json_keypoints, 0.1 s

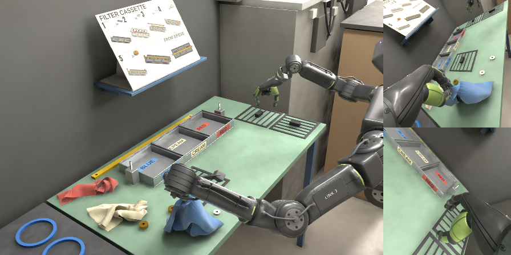R 561 -303 145, 0 0 -100, 99 16 0, 60, tips 15 9 124, 24 84 125, 6 84 125, -10 40 66, -21 39 60. L 505 495 187, 12 -16 -98, -61 77 -20, 0, tips 15 -45 121, 23 -56 124, 7 -55 124, -10 -43 56, -22 -42 51. Base. Camera -14 1237 915, 48 -74 -48, -85 -52 -5
{"right": {"points": [560.2, -303.2, 264.7, 521.3, -309.4, 144.6, 600.0, -296.4, 144.9], "thumb": [14.9, 9.1, 123.8], "index": [23.8, 83.7, 125.1], "middle": [6.1, 84.1, 124.8], "ring": [-9.9, 40.1, 65.8], "little": [-21.0, 38.8, 59.8]}, "left": {"points": [490.3, 513.9, 304.3, 498.5, 502.6, 184.7, 510.7, 487.3, 188.6], "thumb": [15.5, -44.6, 121.2], "index": [23.0, -56.5, 124.5], "middle": [6.9, -54.9, 123.9], "ring": [-9.9, -42.9, 56.1], "little": [-21.8, -41.6, 51.0]}, "base": [0.0, 0.0, 0.000]}

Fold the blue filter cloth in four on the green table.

{"right": {"points": [560.3, -303.4, 264.6, 521.2, -309.6, 144.4, 600.3, -296.5, 144.8], "thumb": [15.0, 8.8, 123.8], "index": [23.8, 83.9, 125.1], "middle": [6.0, 84.3, 124.8], "ring": [-10.0, 40.2, 65.3], "little": [-21.6, 38.7, 59.8]}, "left": {"points": [489.9, 509.4, 335.5, 502.6, 494.8, 216.7, 515.6, 480.3, 221.5], "thumb": [18.6, -63.2, 112.2], "index": [20.9, -44.7, 119.6], "middle": [5.2, -45.7, 119.3], "ring": [-10.0, -42.6, 56.6], "little": [-21.5, -41.6, 51.0]}}
